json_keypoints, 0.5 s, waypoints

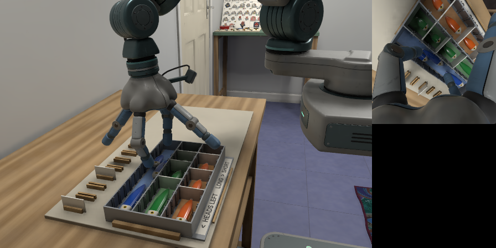R 466 263 69, -11 0 -99, 5 100 0, 74, tips 0 -46 157, 124 0 138, 0 47 158, -124 0 138. Base. Camera 235 796 370, 28 -88 -39, -96 -29 -4
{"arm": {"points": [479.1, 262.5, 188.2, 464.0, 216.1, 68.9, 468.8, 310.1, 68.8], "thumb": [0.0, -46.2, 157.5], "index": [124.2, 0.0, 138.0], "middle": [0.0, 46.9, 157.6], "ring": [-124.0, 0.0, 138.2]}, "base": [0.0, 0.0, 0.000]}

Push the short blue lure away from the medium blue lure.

{"arm": {"points": [485.0, 267.3, 190.2, 473.2, 234.5, 72.7, 474.9, 284.4, 69.2], "thumb": [0.0, -22.6, 157.5], "index": [124.4, 0.0, 138.2], "middle": [0.0, 23.9, 157.6], "ring": [-124.5, 0.0, 137.5]}}
